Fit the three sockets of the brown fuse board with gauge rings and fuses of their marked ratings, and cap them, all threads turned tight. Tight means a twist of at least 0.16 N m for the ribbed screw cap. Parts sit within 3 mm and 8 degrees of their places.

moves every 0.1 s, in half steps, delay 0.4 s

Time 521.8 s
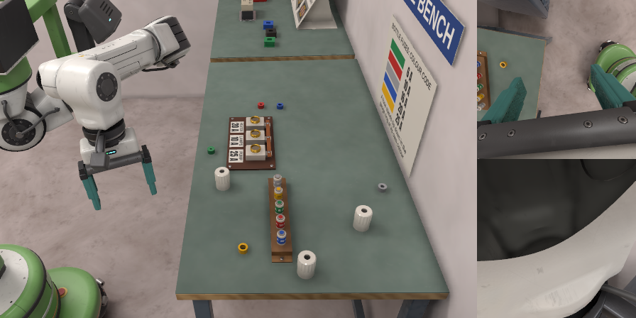C541 R438646390506599488405502468094e451609478

hold
B503500502
B509502505
B517504510
B524505515
B529506518
B531506519
B531506519
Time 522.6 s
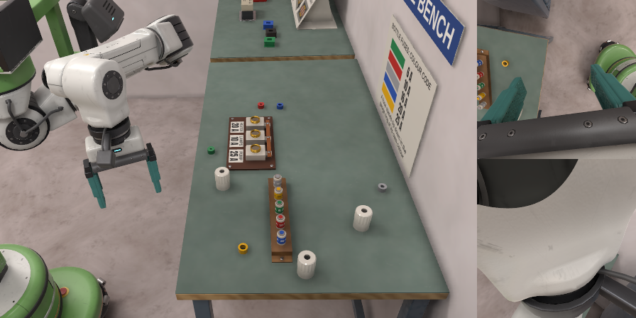C541 R442646392506599488406502467094e453609480

B528506518
B523505514
B517503510
B509502505
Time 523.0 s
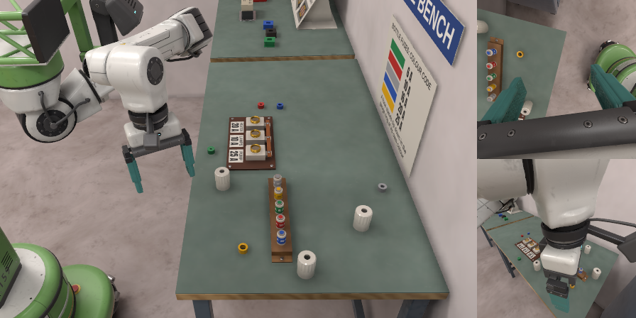C541 R458646402506599489408502461094e464609490

hold
hold
hold
hold
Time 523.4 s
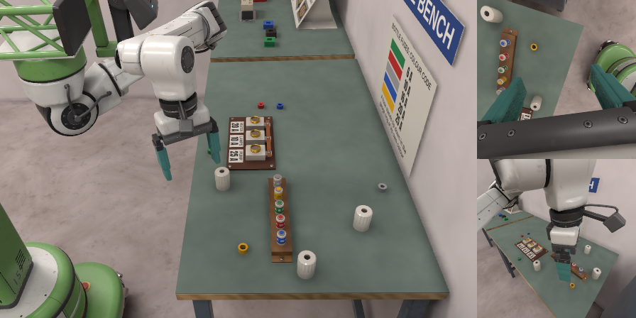C541 R469646410507599489409501458094e472609499

hold
R516514501496496498466
R536532505491492493500
R557550509485488491500
R571562510481484486500
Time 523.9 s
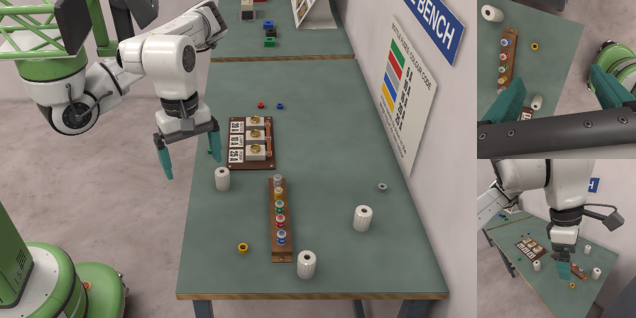C541 R469646410507599489409502458094e473609500

R579570511479482484500
R579576511479480484500
R576582509477478484500
R566580506477480484500
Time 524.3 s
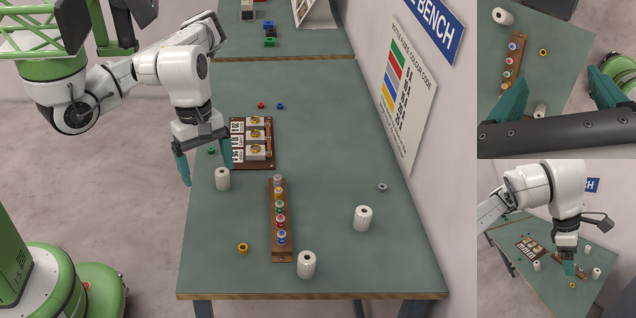C541 R478655412513597482413502451081e472617504

R538554503483486487500
R514526501
R502514498496496496500
R500512498496496498500
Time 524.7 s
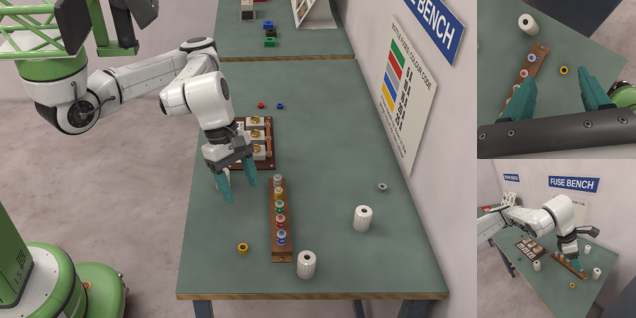C541 R495671414527591470421502438060e467637513

R500512498496496498500
R500510498496498498500
R500512498496498498500
R501506492497498494500e496562482
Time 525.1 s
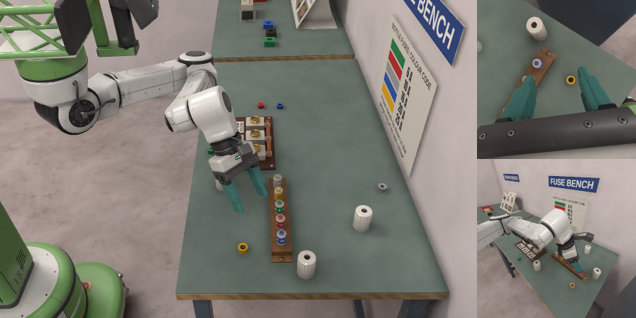C541 R498678414533588466425502434060e463649515

R503500486497500492500e494628447
R505502490497500494500e483666418
R500518504498496500500e466670401
R495524508498494502500e462634410
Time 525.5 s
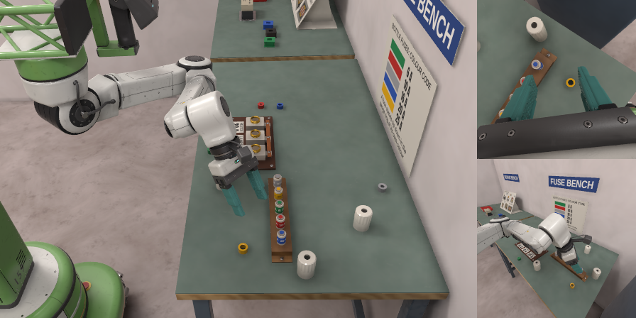C541 R498680413535586464426502432060e462653516

R498518504498494500500e468588431
R500512500498496498500e473560443
R498516498498496498500e469560441
R494528497496496498500e447580415
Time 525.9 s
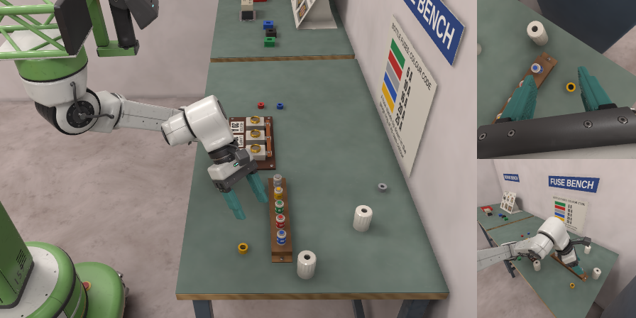C541 R498682412538584462427502432060e458684500

R488540495496496498500e431584410
R485546493496494498500e423572419
R485544493496494496500e420558427
R486542495496496496500e426544451
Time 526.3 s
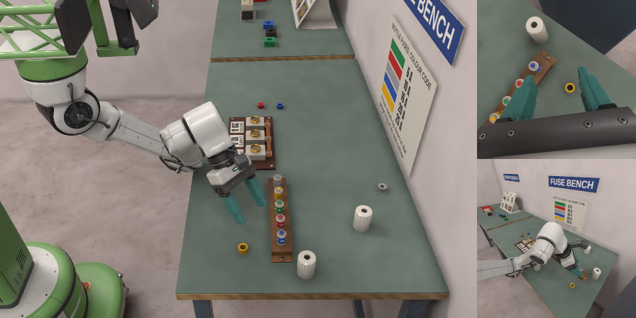C541 R498686412540583461429501429060e451700486

R492540499e441528481
R498526500e468512495
R500508498500498500500e490504499
R500500500e500500502
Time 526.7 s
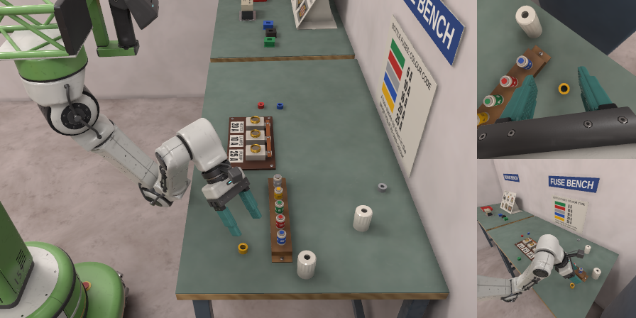C541 R495695411543581460432500427060e435716469

R498500500500500500500
hold
R500500500500500500480
R500516500
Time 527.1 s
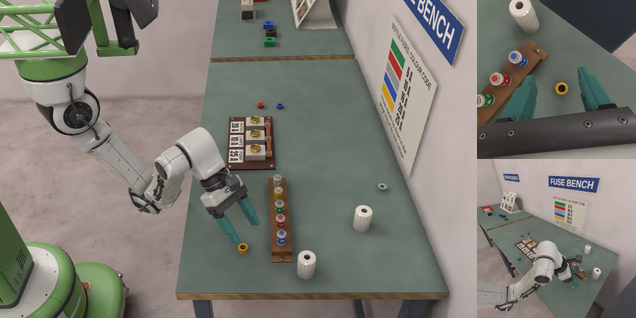C541 R495700411545580460433500426060e426720466

R500534500
R498540500
R498538500e456514476
R500536498e466508499
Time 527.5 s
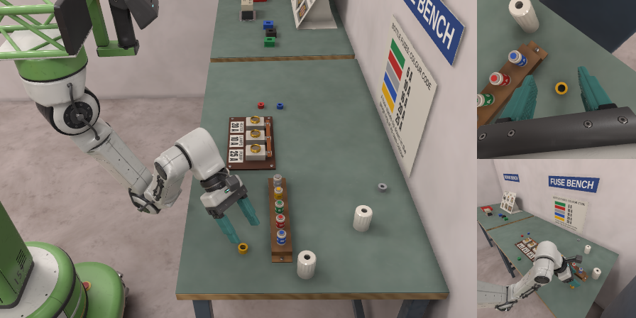C541 R495700411545580460433500426060e426720466

R500536498e476504522
R500534500e479500532
R498526500e486500527
Re495500514
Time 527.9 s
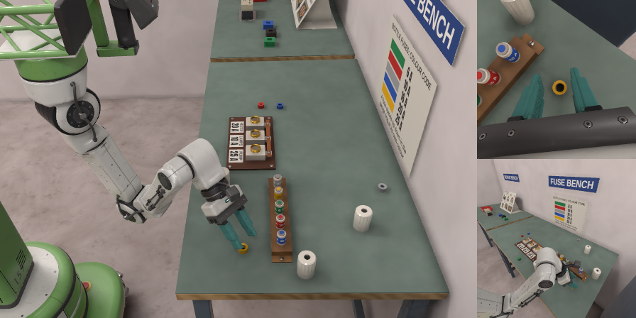C541 R494709411544580460433500426040e417723461

R500502500
R500500500500500500475
hold
hold
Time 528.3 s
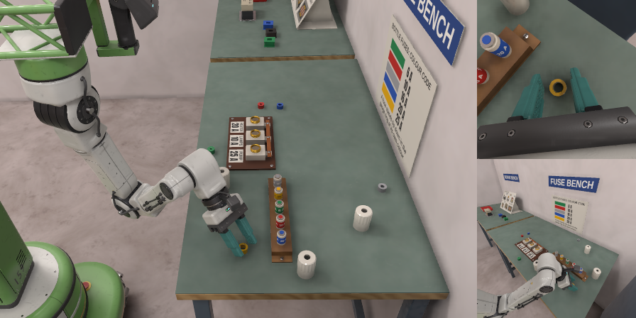C541 R494715411545580460433500426040e412724466

hold
hold
hold
hold
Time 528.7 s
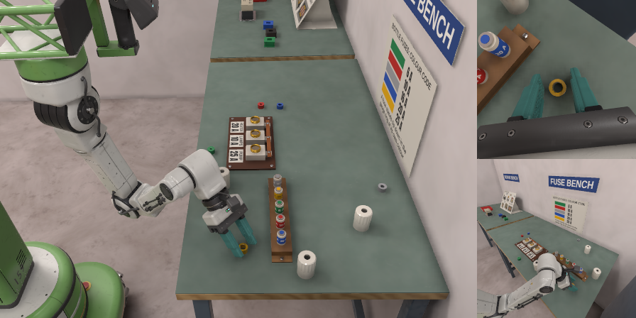C541 R494716411545580460433500426037e412724466

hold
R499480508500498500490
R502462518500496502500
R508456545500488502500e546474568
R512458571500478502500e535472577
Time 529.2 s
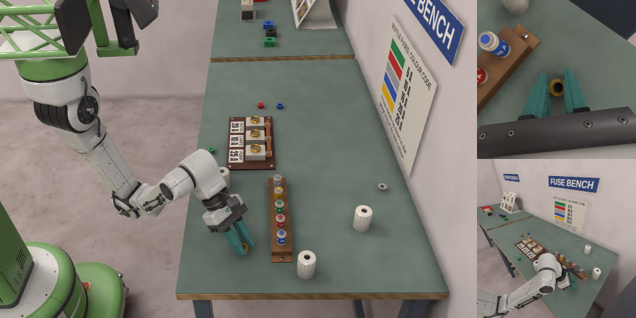C541 R494715411545580460433500426023e412724466

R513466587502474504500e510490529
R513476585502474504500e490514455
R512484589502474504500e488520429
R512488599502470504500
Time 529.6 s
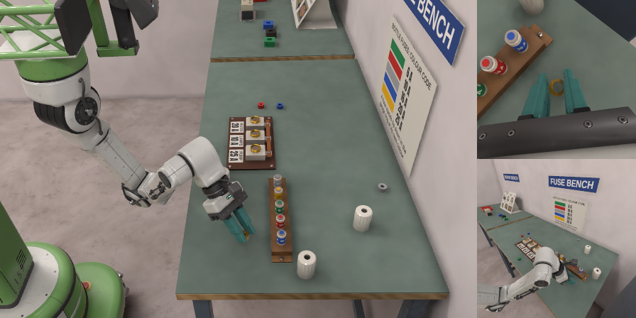C541 R495708418547580463438500421023e419721474

R513488605502468504500e505492535
R513486607504468504500e507478579
R513486606501470506500e502470595
R513486606501470506500e497462600
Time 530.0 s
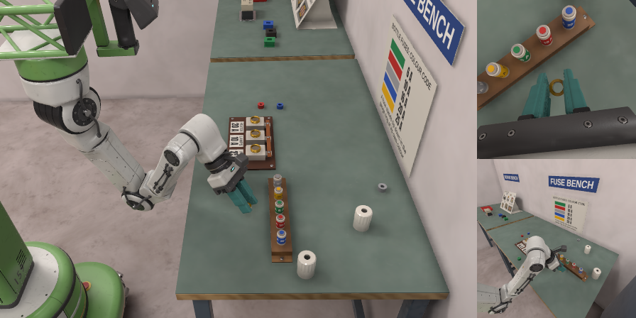C541 R498703437550582473455498411023e419721470

R513486606502468504500e491456604
R511486605502468504500e485448605
R511486605502470504500e481440603
R513488606502470504500e477434598
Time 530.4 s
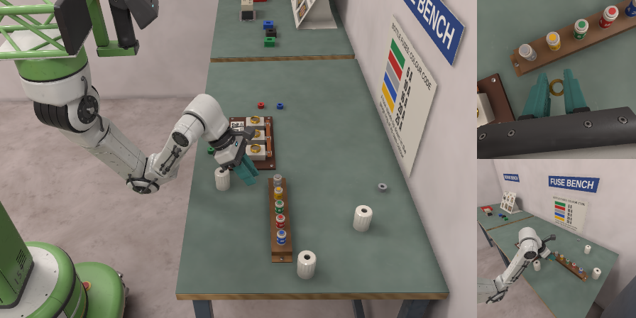C541 R501700460552584486477498403023e420718483

R511496601502468504500e472432590
R510506593502468504500e467432581
R506518571500474502500e469446560
R502526542500484502500e475466536
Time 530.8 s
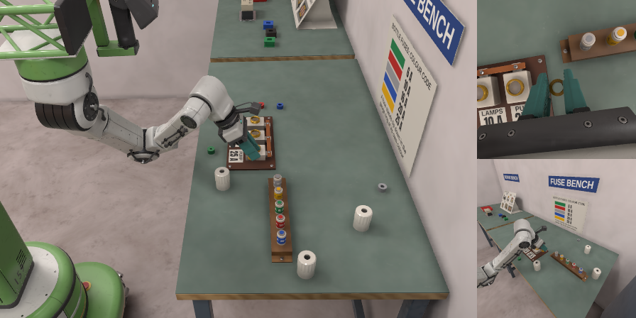C541 R504697483551586500500499400023e417707506

R500522518500492502500e485482517
R501510506500496500500e494492505
hold
hold
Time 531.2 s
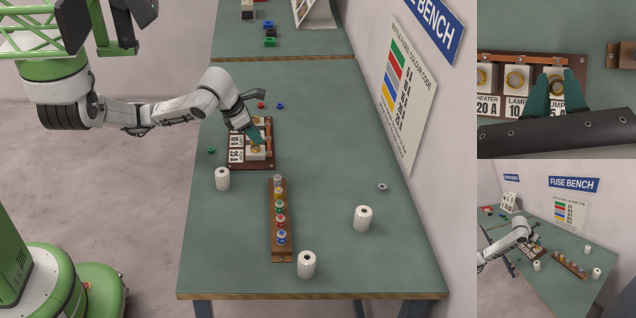C541 R505700501547587510521500402023e410693523

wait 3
R500504498
R500508498
R500512498
R500510498
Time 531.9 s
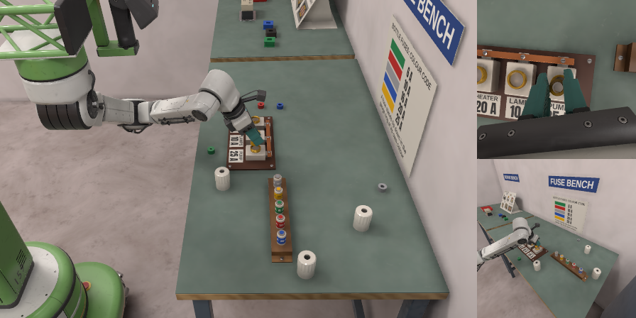C541 R506702502547587512524500403023e408690525

R502508498
R502508500
R502506500
R504504500500500498500
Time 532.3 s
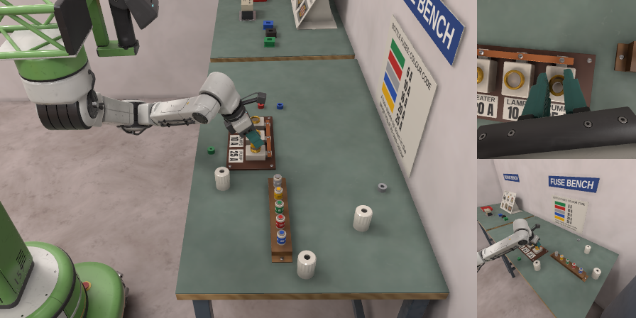C541 R506704502547588511524500403023e408691524

R502504500503500492500
R498502500505500486500
R496500500506500482500
R498498500504500482500
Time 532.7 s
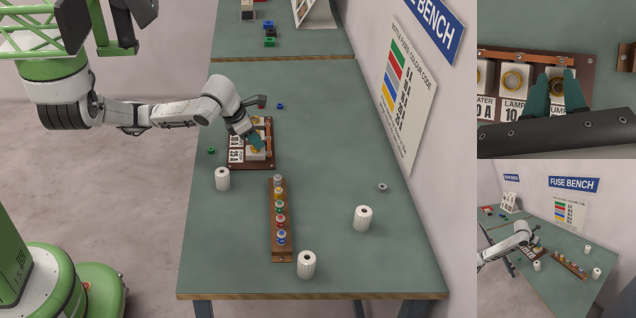C541 R506706502547587511524500403023e408692524

hold
hold
R500500500500500500513
hold
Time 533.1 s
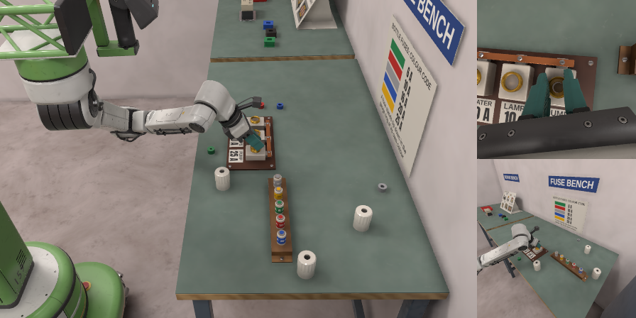C541 R506706502556582514524501403023e403695521

hold
hold
hold
hold
hold
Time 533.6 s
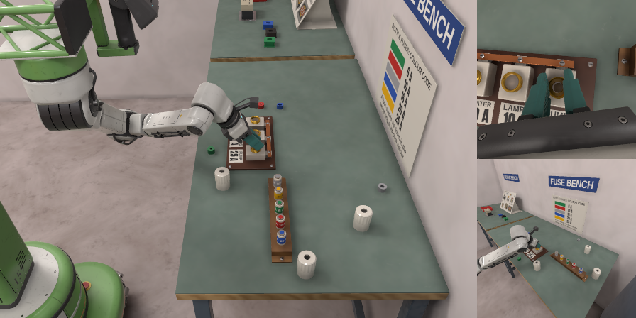C541 R506706502558580514524500403023e401697520

hold
R502478504
R505460514500498498500
R516460546502494496500
R528470577503490492504
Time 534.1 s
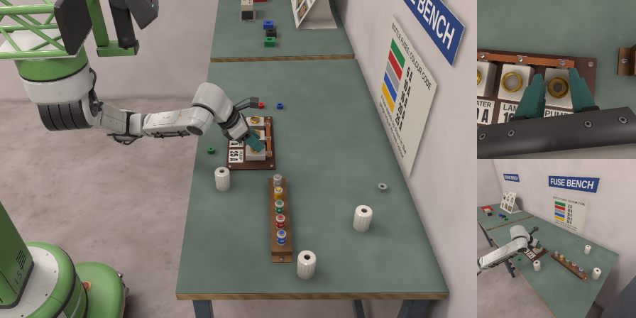C541 R506706502558580514524500403036e401697520

R534482597505488490500
R535494603505488490500
R535502605503488490500
R535504605505488490500
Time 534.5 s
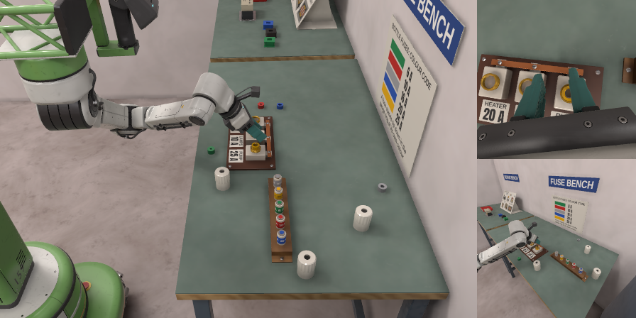C541 R509699509559579517527500404036e403694523

R537506604505486490500
R537506604505486490500e513486511
R535508603505488490500e515484511
R535510603505488488500e518488506
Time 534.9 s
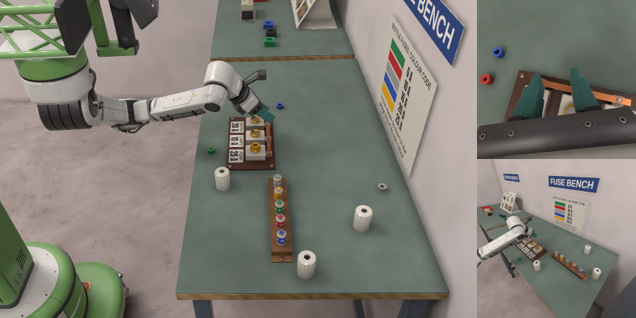C541 R516698531563574524536500407040e402691525

R534518597505486488500
R529528585505488490500
R519536558503492494500
R510534529502494496500
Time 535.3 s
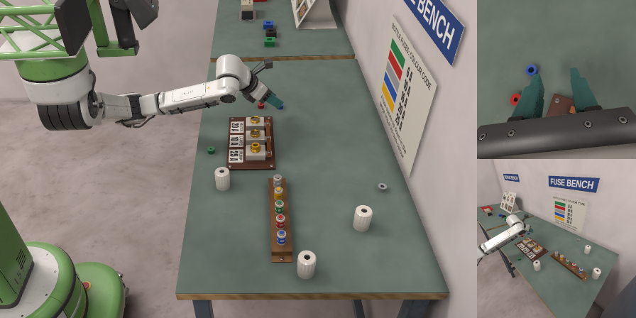C541 R524700553565569532544501410040e405688528

R503522510
hold
hold
hold
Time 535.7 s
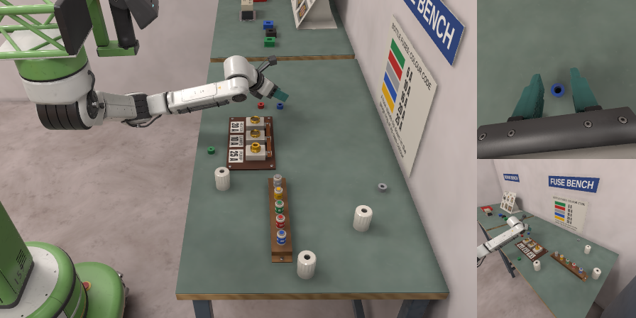C541 R529706569566565539551500414040e410687527

R500514500
R500528500
R500530498
R500524498
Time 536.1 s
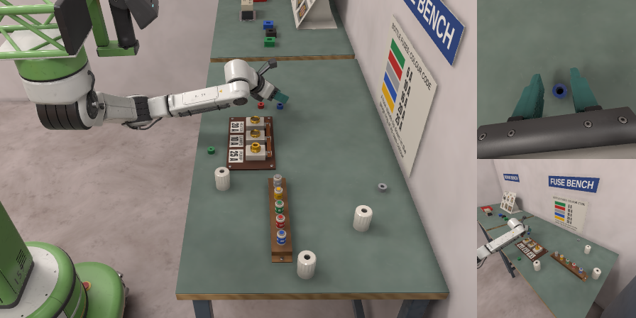C541 R530708570566564540552500414040e410689526

R500516500
hold
hold
R500498500500500498475
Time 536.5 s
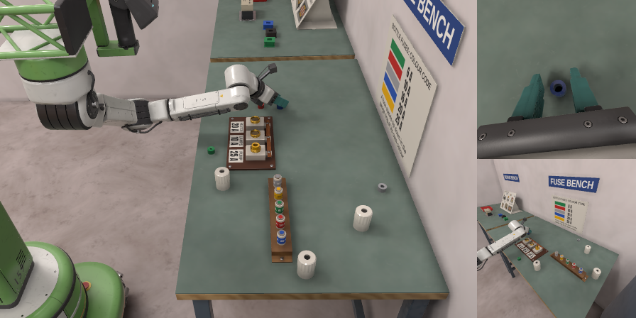C541 R530713570566564540552500414040e410691524

hold
hold
hold
hold
hold
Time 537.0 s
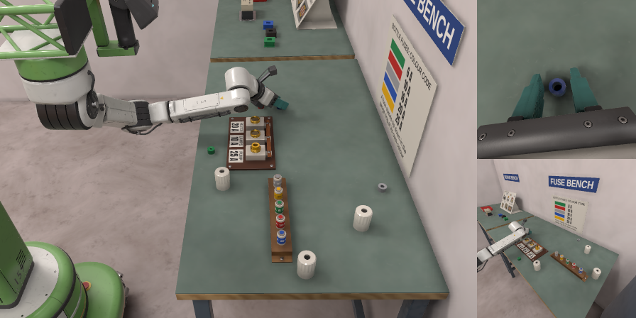C541 R530715570566564540552500414040e410692524

hold
hold
hold
hold
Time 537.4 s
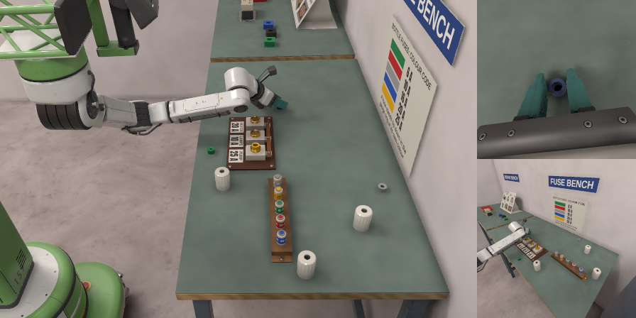C541 R530715570566563540552500414026e410692523

R496482496
R493464489500502502500e491484515
R480452474500508504500
R466450457497512506500
R453452442496516506500
R448460431495518508500
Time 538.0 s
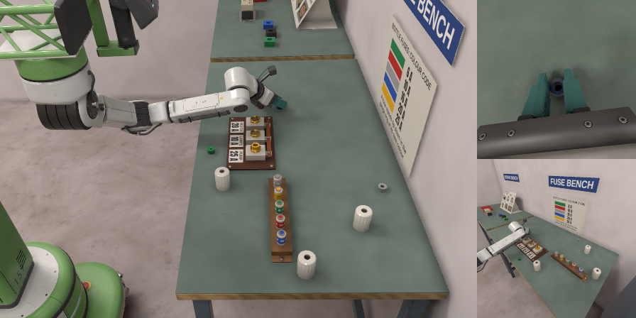C541 R529713569566563540552500414023e410692524

R444468427495520510500
R444474425495520510500e451490508
R446486429495522510500e451492506
R451500436495520510500e458498500
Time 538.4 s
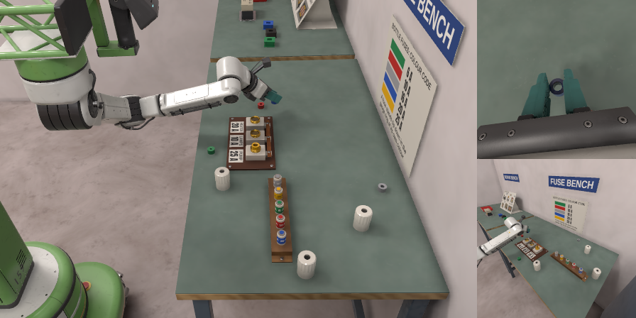C541 R523703561567566534545500411023e403689527

R468514457497516506500
R484524477498510504500
R495518492
R498506498
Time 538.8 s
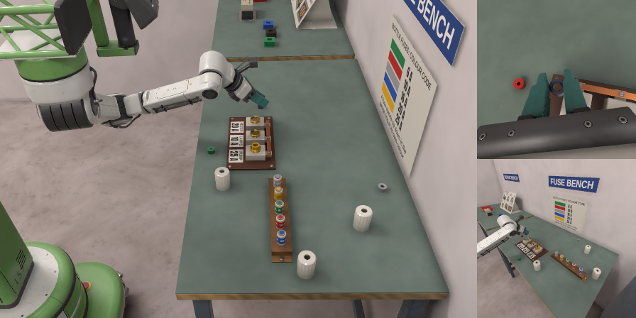C541 R511697545567571522531500405023e393688528

hold
hold
R500502500
R500506500
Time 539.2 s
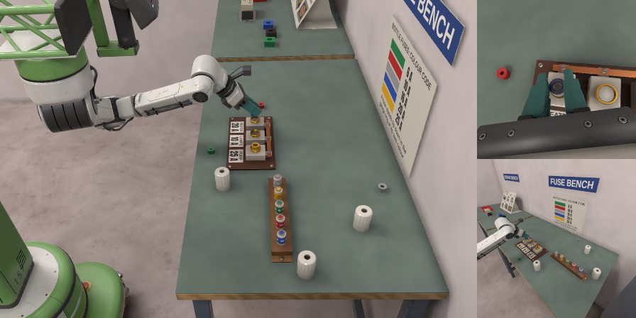C541 R506701539566573516524500403023e388689527

R500510500
R500512500
R500510500
R500508500
R502506500
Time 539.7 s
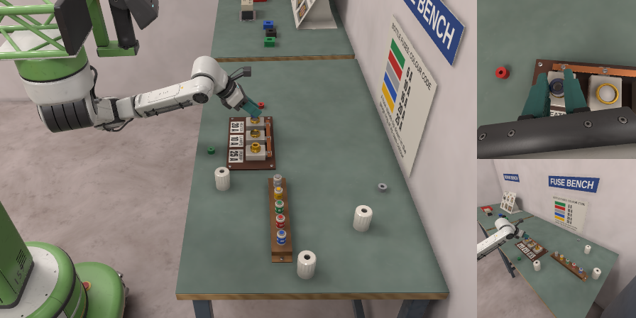C541 R506702539566573516524500403023e388690526

R504504500
R504504500502502496500
R500504500503500488500
R496502500504500482500
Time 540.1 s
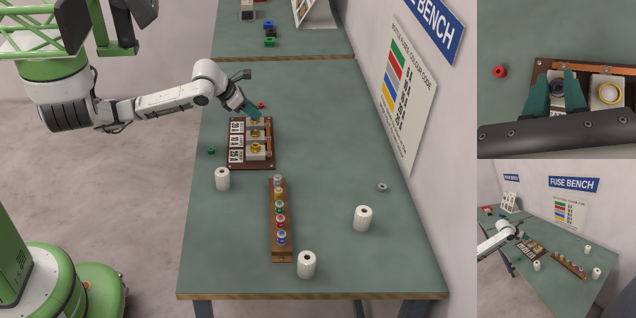C541 R506704539566573516524500403023e388691525

R496502498504500482500
R498500498503500486500
hold
hold
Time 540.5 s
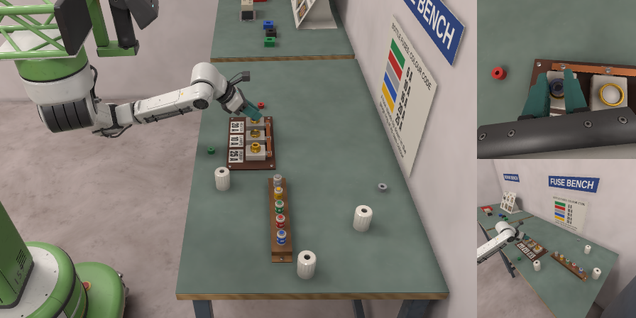C541 R507705539570569517523500403023e387693523

hold
R500500500500500500513
hold
hold
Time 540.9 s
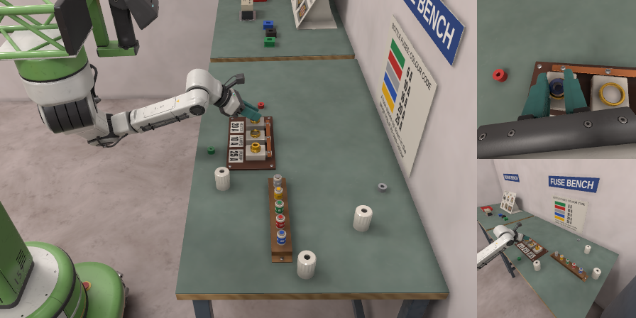C541 R507705539575563518523500403023e383699518

hold
hold
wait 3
R500480502
R501462512500498500504
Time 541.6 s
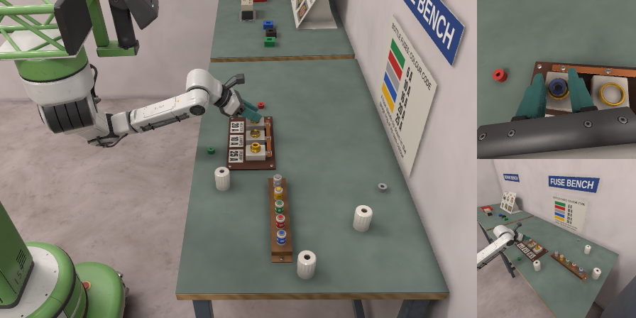C541 R507705539575563518523500403036e383699518

R508460545500492500500
R516472576500486502500
R520490594500484502500e525464532
R519508600500484502500e526472524
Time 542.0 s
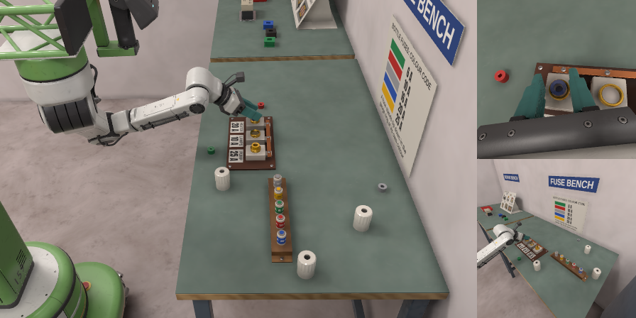C541 R507703540575563518523500403036e384698518

R518526594500482500500e527486514
R515536582500484500500e526496504
R509540553502488500500e518506496
R504536524502492500500e511514491
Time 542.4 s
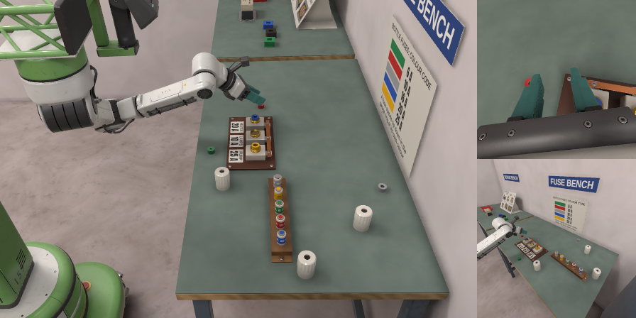C541 R510699556572564525533500406040e388691525

R499524508e505512492
R500508502500498500500e502504496
Re502502498
hold
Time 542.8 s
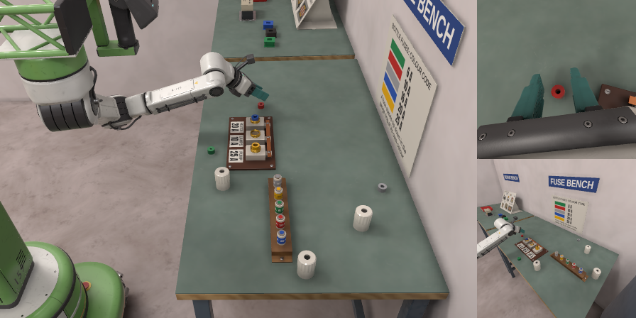C541 R513706571569565532542500409040e393689527

R498500500
R498512500
R500526500
R500530500
